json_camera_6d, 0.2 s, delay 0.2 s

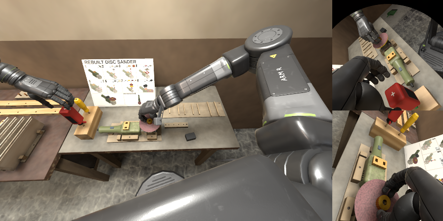R -86 51 598, 0 59 81, -96 -23 17, 32, tips 15 23 124, 24 70 126, 6 70 125, -10 40 66, -22 39 59. L -453 -18 496, 0 59 81, -100 -4 3, 62, tips 15 -8 124, 21 -85 125, 4 -86 125, -12 -86 122, -28 -88 109. Base. Head -17 53. Camera 644, 0 -59 -81
{"right": {"position": [-0.086, 0.051, 0.598], "rotation": [-0.284, 0.777, -0.562, -0.959, -0.228, 0.168], "gripper": 0.032, "thumb": [0.015, 0.023, 0.124], "index": [0.024, 0.070, 0.126], "middle": [0.006, 0.070, 0.125], "ring": [-0.010, 0.040, 0.066], "little": [-0.022, 0.039, 0.059]}, "left": {"position": [-0.453, -0.018, 0.496], "rotation": [-0.052, 0.809, -0.586, -0.999, -0.043, 0.029], "gripper": 0.062, "thumb": [0.015, -0.008, 0.124], "index": [0.021, -0.085, 0.125], "middle": [0.004, -0.086, 0.125], "ring": [-0.012, -0.086, 0.122], "little": [-0.028, -0.088, 0.109]}, "base": [0.000, 0.000, 0.000], "head": [-0.304, 0.933]}

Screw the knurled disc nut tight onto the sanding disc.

{"right": {"position": [-0.087, 0.051, 0.599], "rotation": [-0.106, 0.801, -0.589, -0.994, -0.086, 0.062], "gripper": 0.032, "thumb": [0.014, 0.023, 0.124], "index": [0.024, 0.070, 0.125], "middle": [0.006, 0.070, 0.125], "ring": [-0.010, 0.041, 0.065], "little": [-0.021, 0.039, 0.059]}, "left": {"position": [-0.454, -0.017, 0.497], "rotation": [-0.052, 0.808, -0.586, -0.999, -0.044, 0.029], "gripper": 0.062, "thumb": [0.016, -0.008, 0.124], "index": [0.021, -0.086, 0.125], "middle": [0.004, -0.086, 0.125], "ring": [-0.012, -0.086, 0.122], "little": [-0.028, -0.087, 0.109]}, "base": [0.000, 0.000, 0.000], "head": [-0.303, 0.933]}
